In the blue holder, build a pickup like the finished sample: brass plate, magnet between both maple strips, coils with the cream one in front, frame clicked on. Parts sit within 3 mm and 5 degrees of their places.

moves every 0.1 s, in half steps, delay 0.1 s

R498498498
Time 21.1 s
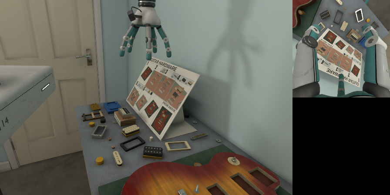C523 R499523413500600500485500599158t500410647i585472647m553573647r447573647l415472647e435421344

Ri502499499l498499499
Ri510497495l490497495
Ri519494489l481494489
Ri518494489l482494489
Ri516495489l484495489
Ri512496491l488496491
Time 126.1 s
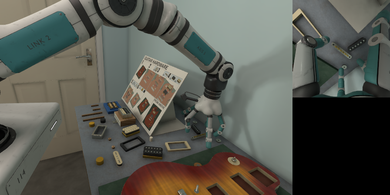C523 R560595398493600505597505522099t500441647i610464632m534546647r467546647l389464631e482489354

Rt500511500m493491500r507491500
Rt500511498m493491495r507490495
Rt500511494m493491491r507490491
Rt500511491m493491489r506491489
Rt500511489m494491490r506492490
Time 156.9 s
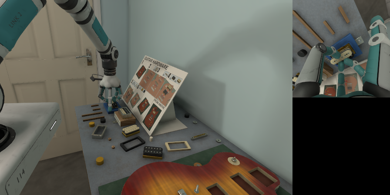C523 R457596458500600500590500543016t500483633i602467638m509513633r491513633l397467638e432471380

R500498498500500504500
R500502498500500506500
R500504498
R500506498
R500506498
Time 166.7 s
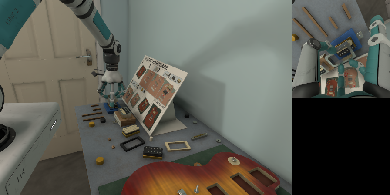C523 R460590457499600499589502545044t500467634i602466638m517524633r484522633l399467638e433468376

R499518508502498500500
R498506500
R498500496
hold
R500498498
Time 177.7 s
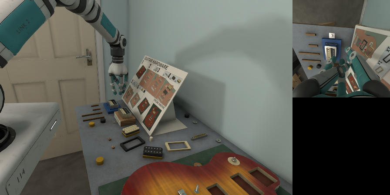C523 R465585472500600496591499459035t500526630i525496655m514521655r487522656l474499655e435478385

R507530511
R502524502
R498520498
R498516498
R496514498
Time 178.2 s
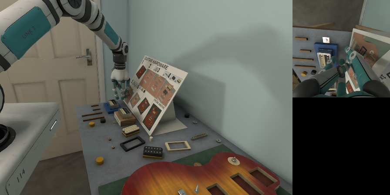C523 R467592474500600497591499459035t500526630i525496655m514521655r487522656l474499655e437484389

R496508496
R496502496
R498498498
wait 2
R498498496
R496498496
R494498496
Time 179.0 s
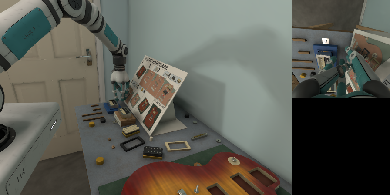C523 R466594474500600497591499459035t500526630i525496655m514521655r487522656l474499655e437484389

hold
hold
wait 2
R500490498
R502484498
R500480498
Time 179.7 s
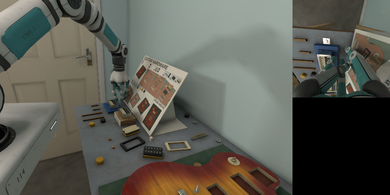C523 R466594474500600497591499459035t500526630i525496655m514521655r487522656l474499655e437484389

R496480494
R490480479502502500500
R483480464506502500500
R478486454
R476494450502500500500
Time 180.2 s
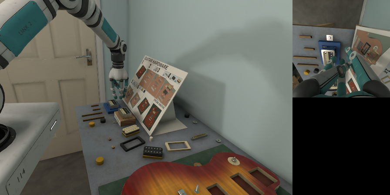C523 R464589470500600499591500458035t500526630i525496655m514521655r487522656l474499655e435478385

R478502452
R479506456
R486510469
R493512483
R498510494
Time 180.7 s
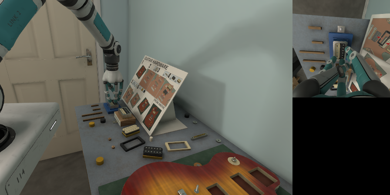C523 R459590459500600500591500458035t500526630i525496655m514521655r487522656l474499655e433470378

R500508498
R500508498
R498514498r499502500
R498522498r500502500
R498528496r500501500l501499500
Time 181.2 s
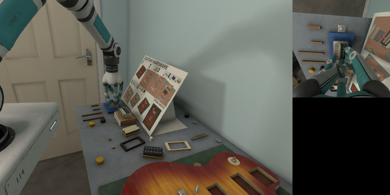C523 R459592459500600500591500458035t500526630i524496655m514521655r487522656l474499655e433471379

R500530496500500500500
R500532496l502498500
Rl502497500
hold
R500532494i502498501l503496500
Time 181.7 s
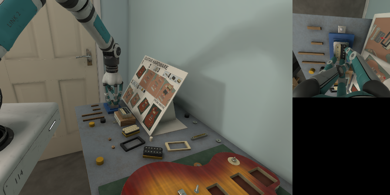C523 R459592459499600500591501458035t500526630i524498655m514521655r487523656l473501655e433471380

Ri502497501l503495500
R500530494i503497501l504495500
R500520494
R498506494i504496501l504494500
R493478493
R485446491i503497501l502495501
R475418488500500498500i500500501l499501500
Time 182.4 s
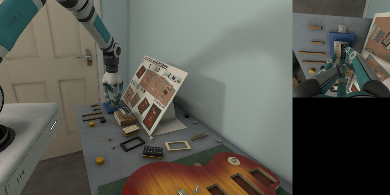C523 R458591459499600500591501458035t500526630i526495655m514521655r487523656l476496655e432470378

R469414487i499502500l498503500
R477428492i498502499l499504499
R488446495l501503499
R498468498l495500501
R500486500
